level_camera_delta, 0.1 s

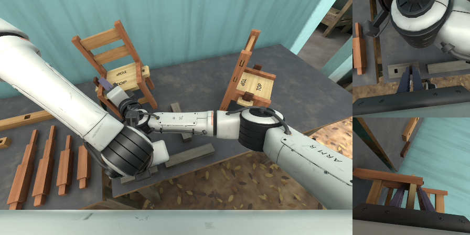R -267 388 429, -66 13 74, -25 -97 -5, 39. L -96 468 150, -8 97 23, 94 0 33, 9. Base. Head 0 54. Camera 524, 0 81 58, 100 0 0

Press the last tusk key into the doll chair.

R500498500501500499490 L500485500501501500492 B500500500 E500500
